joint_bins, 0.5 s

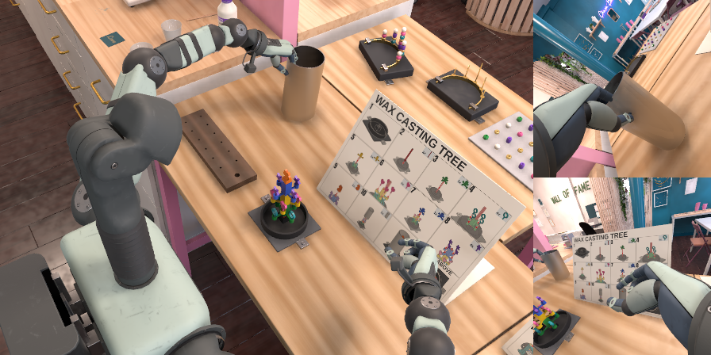R joints 77 69 120 117 41 -4 -17, 510 -136 213, 0 87 -50, 100 1 0, 11, tips 13 23 104, 13 55 105, 5 37 62, -9 34 55. L joints 126 44 11 54 -11 -33 -49, 671 466 161, 28 -8 -96, -92 25 -29, 0, tips 13 -34 104, 18 -43 105, 2 -44 105, -10 -51 101. Torso joints 682. Base. Camera -23 -482 1093, 36 54 -76, 84 -54 1

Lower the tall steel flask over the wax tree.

128 128 128 128 128 128 128 33 128 128 128 128 128 128 128 128 128 128 128 128 132 127 127 126 129 124 129 0 128 127 128 128 128 128 128 128 128 128 128 128 128 128 128 128
